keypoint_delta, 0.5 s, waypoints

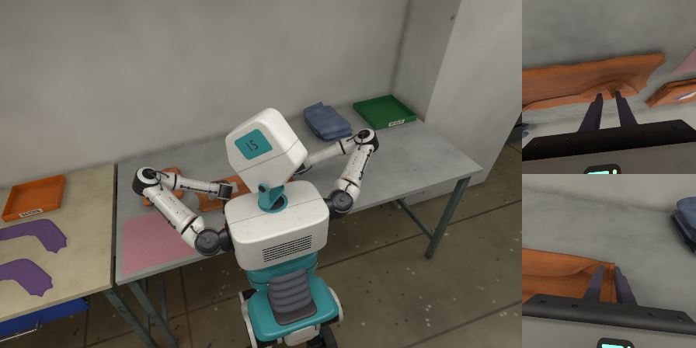R 29 1100 1261, -23 64 73, 95 0 30, 25. L -277 1084 1098, -23 66 71, -95 0 -31, 30. Base. Camera 1936, -5 67 74, 100 8 0

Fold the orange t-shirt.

R504478493512538460512538460 L494463517511533464511533464 B500500500
